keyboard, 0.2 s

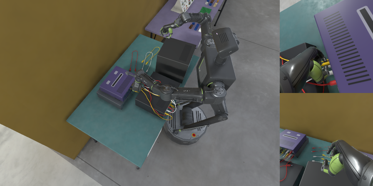R 203 976 1124, -24 91 -35, -82 0 57, 11, tips 17 29 106, 17 66 108, 6 44 74, -10 40 66, -21 39 59. L -43 1278 829, 2 84 55, 28 -53 80, 0, tips 14 -35 105, 19 -56 108, 7 -45 63, -10 -42 56, -22 -42 51. Base. Camera 1391, 0 86 51, 100 0 0

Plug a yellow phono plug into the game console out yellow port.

L> a3 w2 k1 q3 l1 x1 thumb 2 0 0 index 1 0 -1
